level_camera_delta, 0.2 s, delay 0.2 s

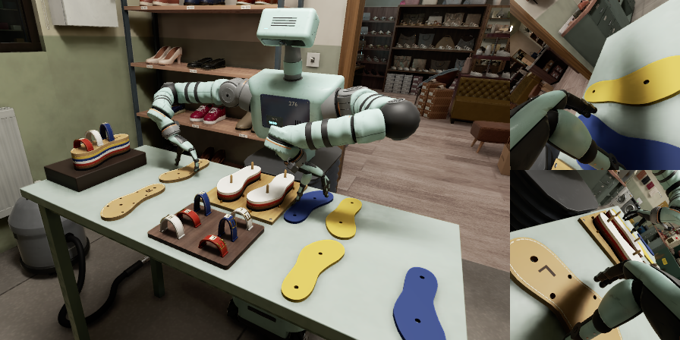R -232 444 1052, -1 100 -4, 88 -1 -48, 80, tips 13 -7 104, 17 86 105, 3 86 105. L 183 429 821, 5 100 -2, -95 4 -31, 79, tips 12 7 104, 18 -83 106, 3 -86 106. Base. Camera 473, 1 40 92, 100 -3 0

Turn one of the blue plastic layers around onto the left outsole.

R500500500t500500500i500500500m500500500 L498498494502535495500t500499500i500497499m500500500 B500500500
